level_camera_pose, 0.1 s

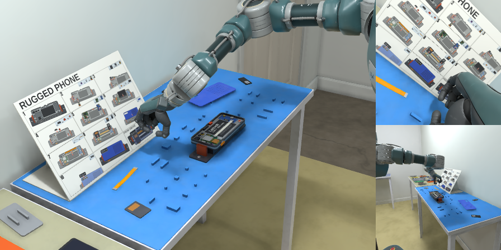R -118 710 1173, -6 100 4, -86 -7 51, 9, tips 17 30 107, 18 64 108, 6 43 74, -10 40 66, -21 39 60. Base. Camera 799, -2 50 86, 100 3 0
R471677543494600504414493551009t500500500i500500500m500500500r500500500l500500500 B500500500

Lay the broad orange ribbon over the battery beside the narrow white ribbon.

R461682538496600502413496549008t500500498i501493497m500500499r500500499l500500499
